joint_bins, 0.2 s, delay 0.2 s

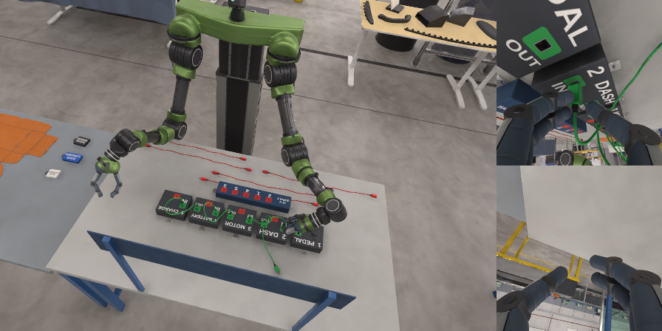R joints 13 19 108 -18 -62 -121, 710 -358 163, 68 11 -72, -43 86 -28, 27, tips 0 -23 146, 12 21 147, -12 21 146. L joints 33 41 64 59 -100 144, 623 395 90, -18 -56 -81, 87 -47 14, 15, tips 0 16 144, 12 -15 146, -12 -17 147. Torso joints 587. Base. Camera 1242 272 1203, -63 -8 -78, -22 97 8

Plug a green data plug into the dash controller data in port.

128 128 128 128 128 128 54 128 128 128 128 128 128 128 128 128 128 128 128 128 128 128 13 128 125 128 128 130 128 128 130 128 128 128 128 128
